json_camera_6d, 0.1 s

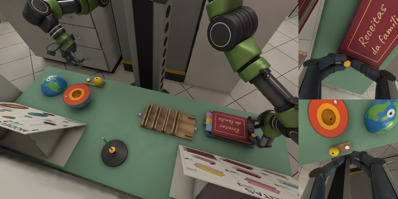R -346 -173 728, 1 55 84, -89 -37 26, 17, tips 0 -18 145, 12 16 146, -12 16 146. L 417 148 621, 0 55 83, -6 -83 55, 8, tips 0 13 129, 12 -12 130, -12 -12 130. Base. Camera 653, -1 -55 -83
{"right": {"position": [-0.346, -0.173, 0.728], "rotation": [-0.446, 0.752, -0.485, -0.895, -0.366, 0.255], "gripper": 0.017, "thumb": [0.000, -0.018, 0.145], "index": [0.012, 0.016, 0.146], "middle": [-0.012, 0.016, 0.146]}, "left": {"position": [0.417, 0.148, 0.621], "rotation": [-0.998, 0.046, -0.034, -0.057, -0.831, 0.553], "gripper": 0.008, "thumb": [0.000, 0.013, 0.129], "index": [0.012, -0.012, 0.130], "middle": [-0.012, -0.012, 0.130]}, "base": [0.000, 0.000, 0.000]}

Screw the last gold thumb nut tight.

{"right": {"position": [-0.346, -0.173, 0.728], "rotation": [-0.446, 0.752, -0.485, -0.895, -0.366, 0.256], "gripper": 0.017, "thumb": [0.000, -0.018, 0.145], "index": [0.012, 0.017, 0.146], "middle": [-0.012, 0.017, 0.147]}, "left": {"position": [0.419, 0.147, 0.620], "rotation": [-0.897, -0.368, 0.245, 0.442, -0.752, 0.489], "gripper": 0.000, "thumb": [0.000, 0.009, 0.127], "index": [0.012, -0.007, 0.128], "middle": [-0.012, -0.009, 0.129]}, "base": [0.000, 0.000, 0.000]}
